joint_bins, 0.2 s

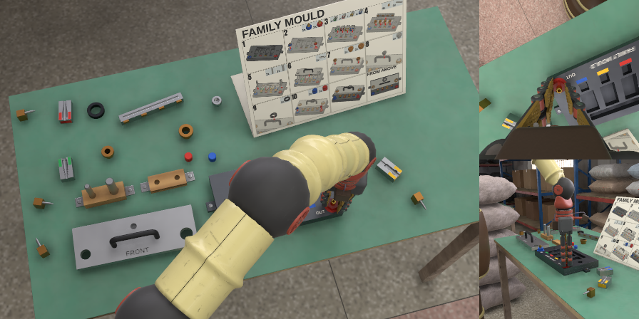R joints 75 37 30 77 0 36 146, 194 -620 55, 0 0 -100, 67 75 0, 23. Torso joints 284. Base. Camera -99 -149 1433, 33 -23 -91, -56 -83 1

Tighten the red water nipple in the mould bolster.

128 128 128 128 128 128 165 27 128 128 128 128
